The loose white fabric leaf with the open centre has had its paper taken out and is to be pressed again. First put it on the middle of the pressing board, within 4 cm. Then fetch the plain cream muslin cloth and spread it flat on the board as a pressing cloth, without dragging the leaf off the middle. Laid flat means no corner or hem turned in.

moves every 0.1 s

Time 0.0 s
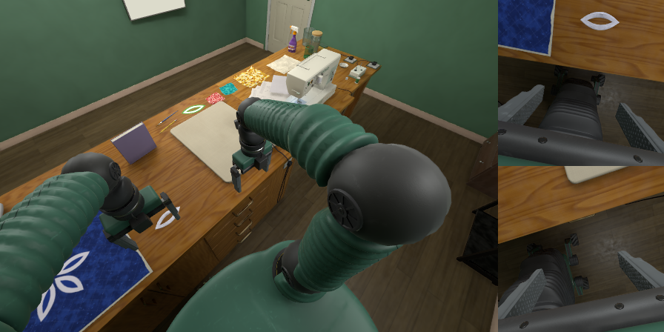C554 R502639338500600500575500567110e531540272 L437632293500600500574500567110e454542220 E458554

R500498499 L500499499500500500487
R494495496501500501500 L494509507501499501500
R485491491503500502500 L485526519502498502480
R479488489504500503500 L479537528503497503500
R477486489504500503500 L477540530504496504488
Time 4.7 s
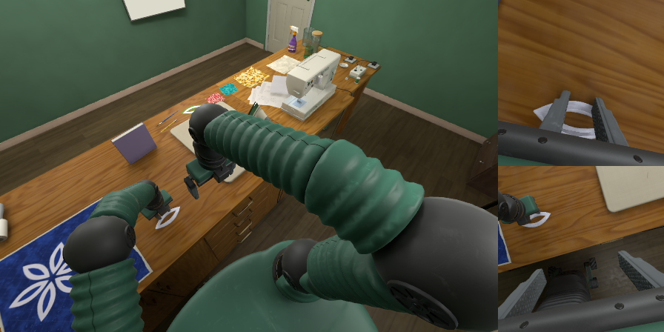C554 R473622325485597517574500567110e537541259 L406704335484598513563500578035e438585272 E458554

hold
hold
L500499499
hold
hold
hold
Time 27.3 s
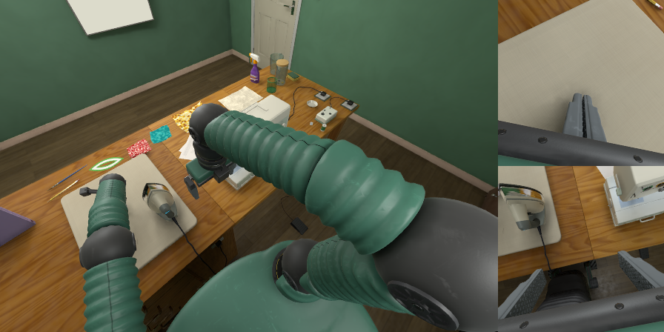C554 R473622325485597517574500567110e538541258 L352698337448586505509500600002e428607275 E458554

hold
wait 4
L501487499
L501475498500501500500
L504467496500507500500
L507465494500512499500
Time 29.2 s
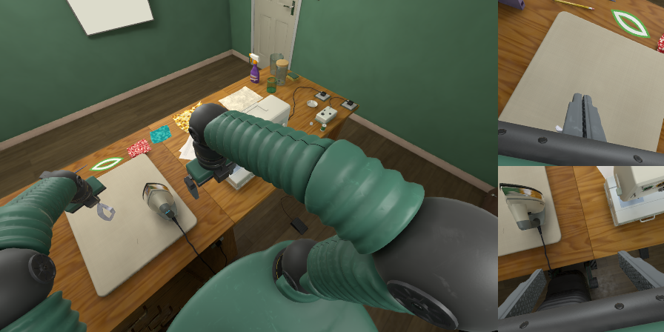C554 R473622325485597517574500567110e538541259 L359663331462588528559500581002e426568254 E458554

hold
hold
hold
hold
hold
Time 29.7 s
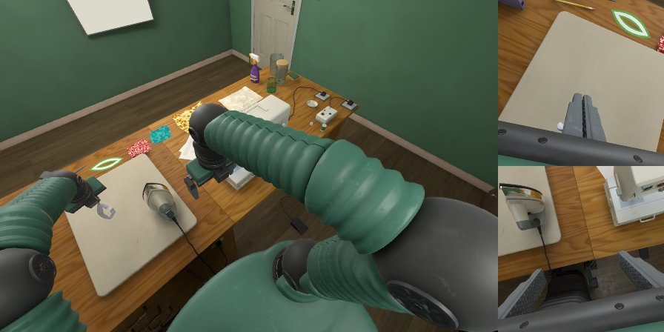C554 R473622325485597517574500567110e538541259 L359663331462588528559500581002e426568254 E458554

hold
hold
hold
hold
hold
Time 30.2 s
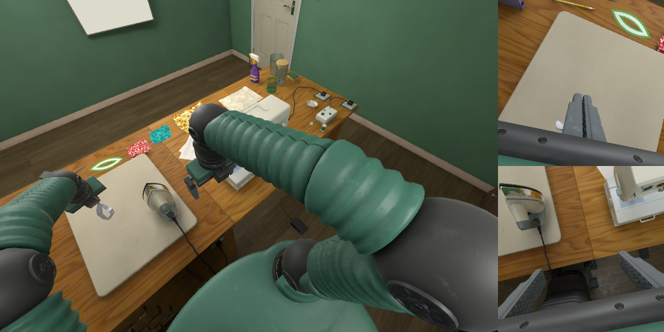C554 R473622325485597517574500567110e538541259 L359663331462588528559500581002e426568254 E458554

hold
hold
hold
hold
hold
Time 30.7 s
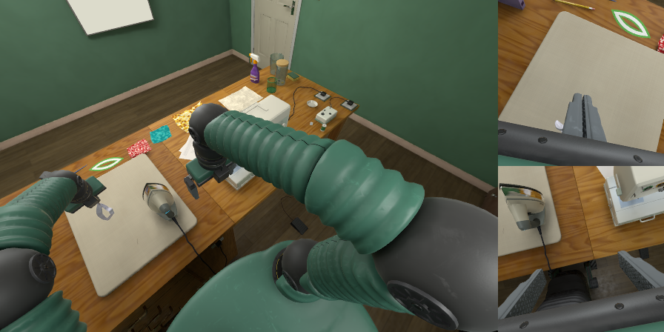C554 R473622325485597517574500567110e538541259 L359663331462588528559500581002e426568254 E458554

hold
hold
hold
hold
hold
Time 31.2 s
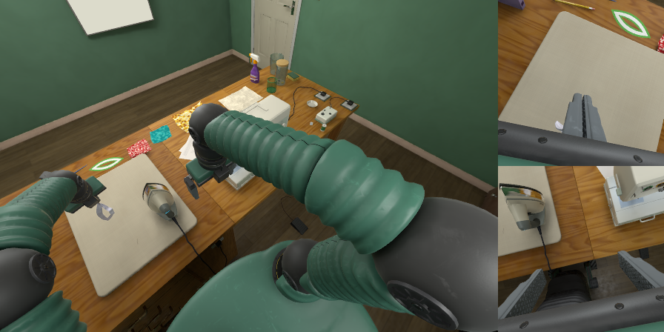C554 R473622325485597517574500567110e538541258 L359663331462588528559500581002e426568254 E458554

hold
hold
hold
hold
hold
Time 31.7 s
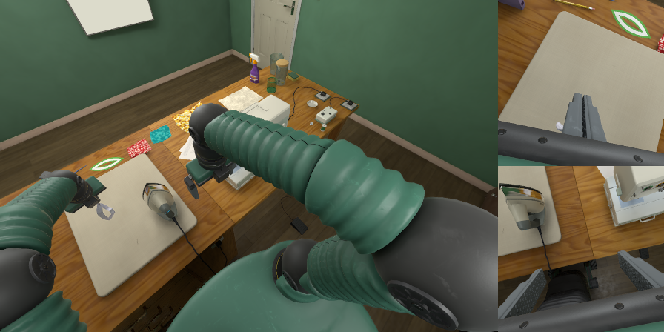C554 R473622325485597517574500567110e538541258 L359663331462588528559500581002e426568254 E458554

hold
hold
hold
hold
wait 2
L503499498500501500500
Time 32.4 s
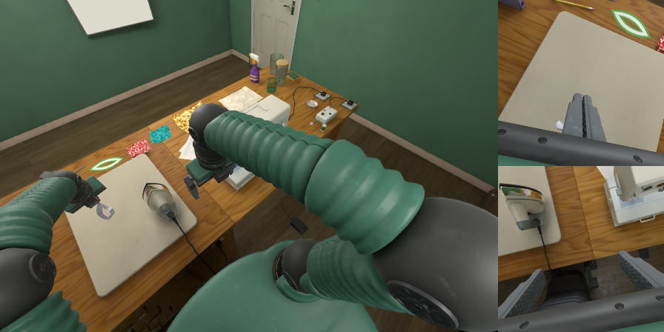C554 R473622325485597517574500567110e538541258 L359663331462588528559500581002e426568254 E458554

L514505490500505499500
L525512482499510499500
L531515478499512499500
L533516478499511498500
L530518480499511498500
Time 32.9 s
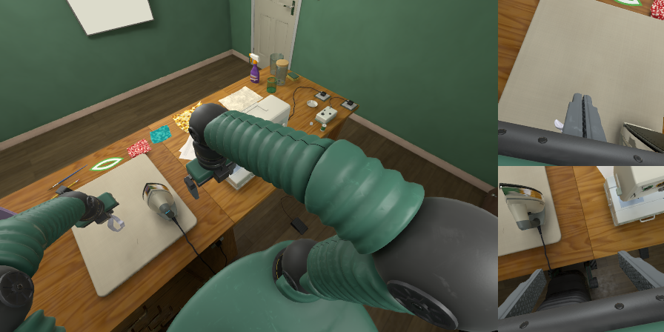C554 R473622325485597517574500567110e538541259 L373670321468589533572500569002e428561248 E458554

L525520485498511498500
L512520497499507499500
L498519509500503499500
L490517516500501500500
L488516517
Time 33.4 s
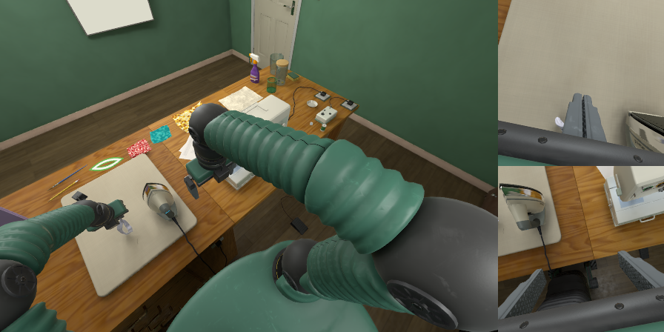C554 R473622325485597517574500567110e538541259 L375681324473590534578500563002e424565250 E458554

L488515517
L488513517
L487512518
L486511519e486524509
L486510519
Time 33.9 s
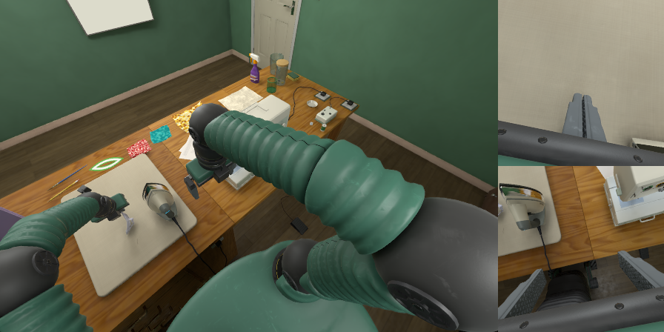C554 R473622325485597517574500567110e538541258 L367689334473590534578500563002e418577257 E458554

L486510518
L487510518
L487509518
L488508517
L489508515
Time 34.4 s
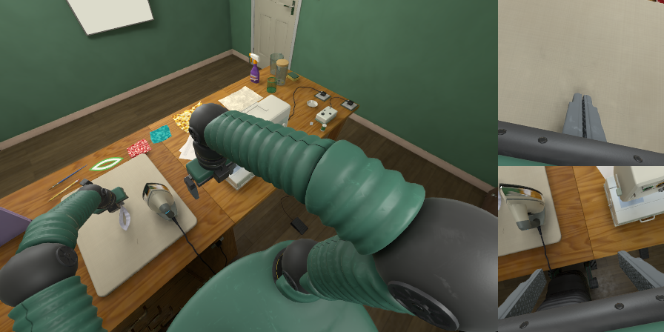C554 R473622325485597517574500567110e538541258 L361694343473590534578500563002e413591262 E458554

L490508514
L491507513
L495504508
hold
hold
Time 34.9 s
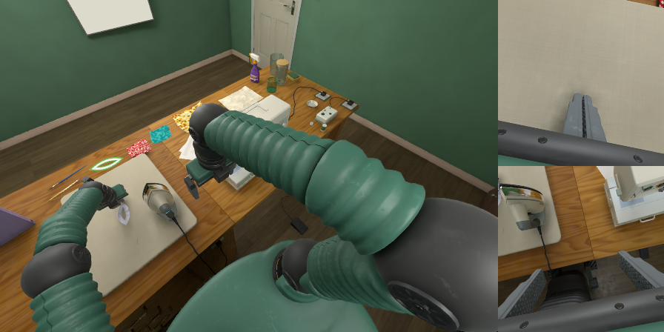C554 R473622325485597517574500567110e538541258 L357698348472590534578500563002e412601264 E458554

hold
hold
L500498499500500500514
hold
hold
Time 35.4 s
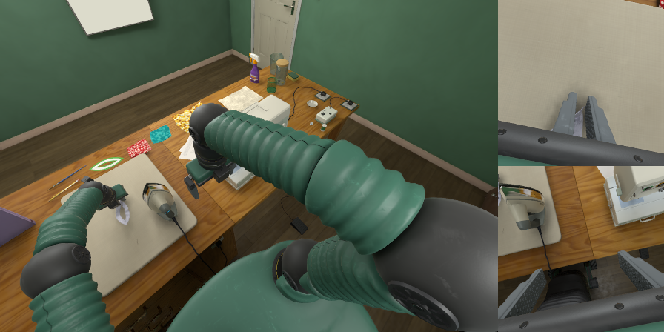C554 R473622325485597517574500567110e538541258 L357698348472590534578500563016e412601264 E458554

hold
L501498499500500500516
hold
hold
hold
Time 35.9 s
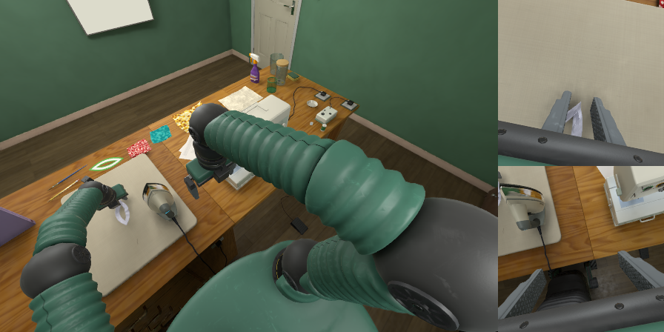C554 R473622325485597517574500567110e538541258 L357698348472590534578500563032e412601264 E458554

L501498499500500500508
hold
L500496500
L500482500
L500467500
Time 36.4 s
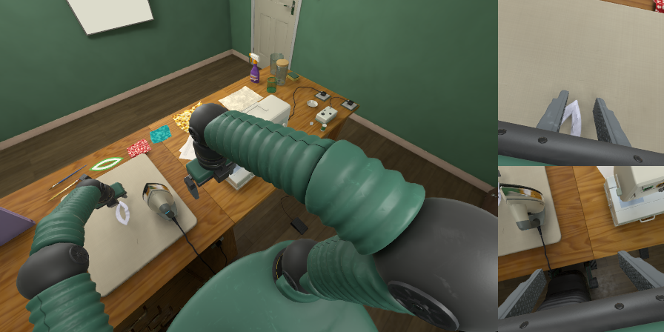C554 R473622325485597517574500567110e538541258 L357695348472590534578500563040e412599264 E458554

L500459499
L502459497500500500505
L506459490499500499500
L511460481499500499508
L518464471498500498500
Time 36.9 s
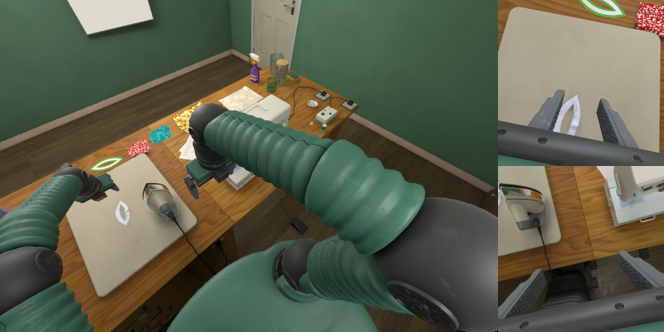C554 R473622325485597517574500567110e538541258 L360672343473590534578500563051e415583258 E458554

L524468464497499498508
L526471461497499498500
L526473459497499497507
L527473459497499497500
L527473459497499497507
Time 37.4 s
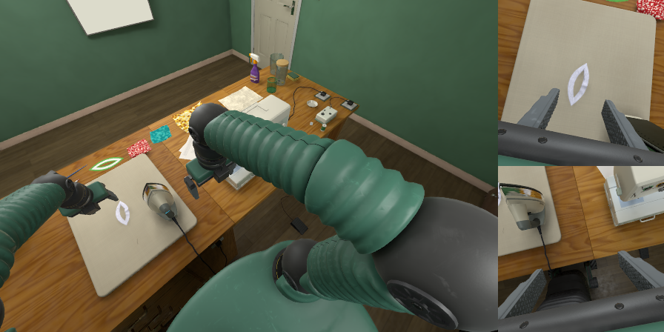C554 R473622325485597517574500567110e538541259 L374658323476592530577500564073e424560244 E458554

L527473459496499497500
L527474459496500497508
L527474459497500497500
L526473459497499497507
L526473459496499497500
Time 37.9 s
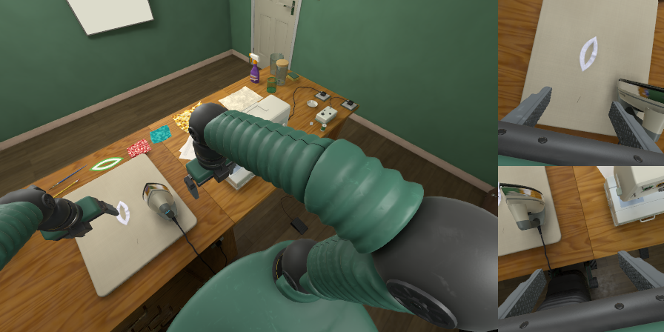C554 R473622325485597517574500567110e538541259 L387644302479595525576499565088e437546226 E458554

L527473459496499497507
L527473459497499497500
L527473460497499497508
L526473459496499497500
L526473459496499497507
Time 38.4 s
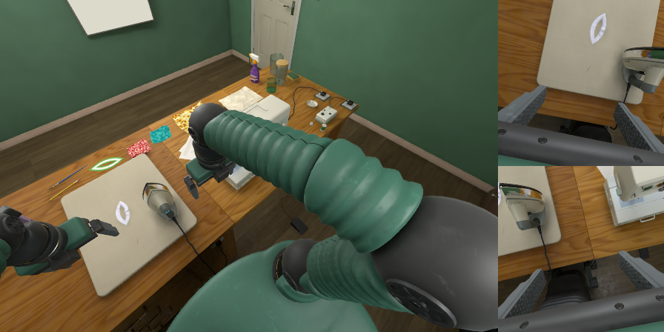C554 R473622325485597517574500567110e538541259 L401630280483596520575500566109e456540209 E458554

L526473459496500497500
L525475462497500497500
L516484476
L506494491
hold
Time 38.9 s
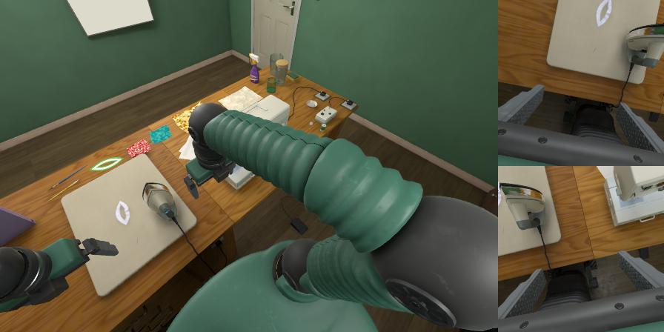C554 R473622325485597517574500567110e537541259 L409622268485597518575499567110e469541198 E458554

hold
hold
L501498499 E498499
E481492
E452480
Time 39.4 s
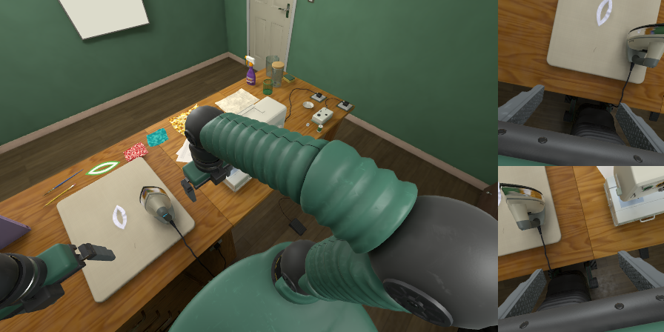C553 R471623324485597517573500569110e537541260 L408622266485597517573499568110e470541198 E457553

E422468
E406461
E411463
E437473
hold
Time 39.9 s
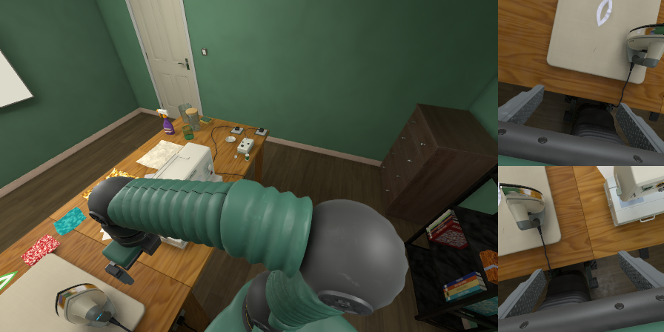C542 R434626300479597508536500593110e521545271 L402626221479597509537499593110e487545186 E432543

hold
hold
hold
hold
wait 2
B499498500
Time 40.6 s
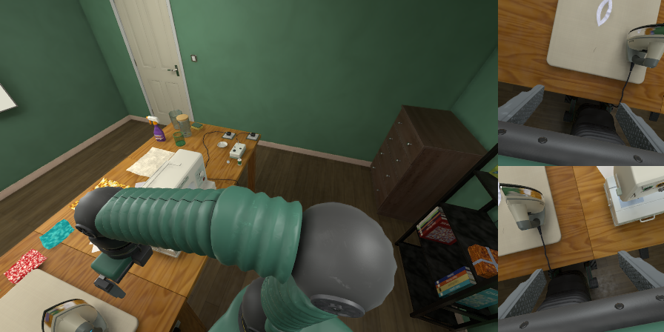C542 R432626298479597508533500594110e520545271 L403626218479597508534499594110e489545185 E430542

B497494500
B495488501
B493481501
B490475501
B488470502
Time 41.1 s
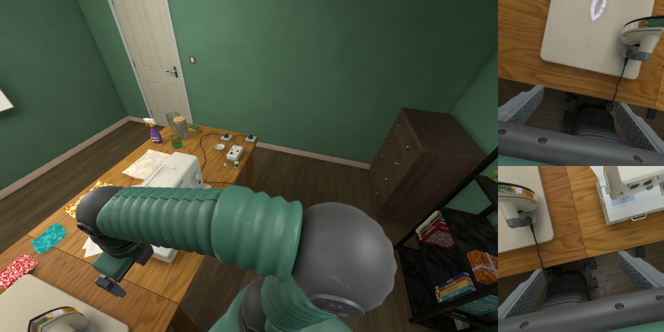C541 R433627299479597508533499594110e520545271 L403626219479597508534499594110e488545185 E430542

B486465502
B484461502
B482456502
B480452502
B478448503
